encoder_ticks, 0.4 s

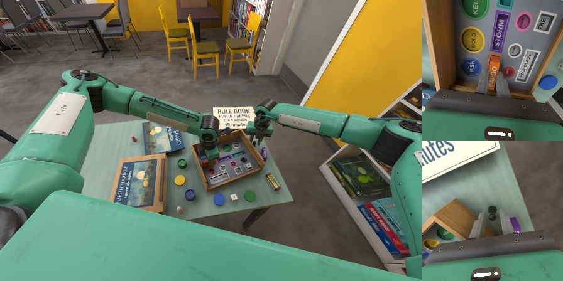R joints 81 23 -102 80 -96 73 -125, 644 -96 37, 0 0 -100, 8 -100 0, 30. L joints 87 32 -112 113 78 -70 28, 480 103 55, 0 0 -100, -83 -56 0, 16. Torso joints 662. Base. Camera 131 17 646, 61 14 -78, 22 -98 0
2968,2310,885,2961,956,2880,622,30,3038,2409,779,3334,2933,1252,2368,16,662,0,0,2048

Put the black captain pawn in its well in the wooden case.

2966,2309,884,2958,955,2878,620,12,3030,2407,776,3328,2925,1257,2368,13,662,0,0,2048
